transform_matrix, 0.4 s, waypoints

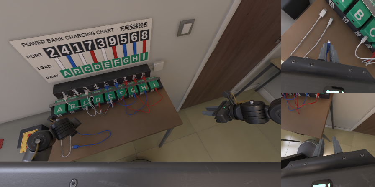R 420 -350 163, 43 40 -81, 68 -73 0, 27. L 360 390 62, 31 31 -90, 75 -65 4, 11. Base. Head 0 56. Camera 121 0 771, 56 0 -83, 0 -100 0
right matrix: 0.590 0.685 0.428 0.420 0.555 -0.729 0.401 -0.350 0.586 0.001 -0.810 0.163; gripper: 0.027
left matrix: 0.576 0.755 0.314 0.360 0.688 -0.655 0.312 0.390 0.441 0.036 -0.897 0.062; gripper: 0.011
base: 0.000 0.000 0.000
head: 0.001 0.978

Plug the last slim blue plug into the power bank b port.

right matrix: 0.590 0.685 0.428 0.421 0.555 -0.729 0.401 -0.350 0.586 0.000 -0.810 0.163
left matrix: 0.797 0.432 0.423 0.413 0.393 -0.901 0.181 0.405 0.459 0.022 -0.888 0.065; gripper: 0.000
